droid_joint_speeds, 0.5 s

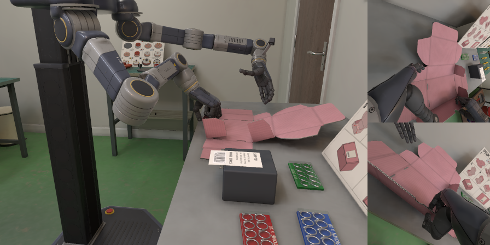R joints 30 56 -94 110 20 -89 77, 445 -43 833, 1 1 -100, 100 0 1, 0, tips 19 35 105, 20 50 103, 7 45 63, -11 43 56, -22 42 51. L joints 26 81 -89 23 133 -88 18, 608 166 929, -55 -77 -33, -71 22 67, 96, tips 15 33 109, 21 -127 110, 4 -127 111, -13 -128 107, -29 -120 89. Torso joints 534. Base. Camera 509 -1001 1158, -15 94 -32, 99 16 -1

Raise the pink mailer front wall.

[0.00, 0.00, 0.00, 0.00, 0.00, 0.00, 0.00, 1.00, 0.000, 0.000, 0.000, 0.000, 0.000, 0.000, 0.000, 0.000, 0.000, 0.000, 0.000, 0.000, 0.000, 0.000, 0.000, 0.03, 0.02, -0.11, -0.08, 0.16, 0.01, 0.61, 0.00, 0.001, 0.004, -0.004, 0.000, -0.002, -0.002, 0.000, -0.005, -0.003, 0.000, -0.004, -0.003, -0.001, -0.002, -0.002, -0.001, 0.000, 0.000, 0.000]
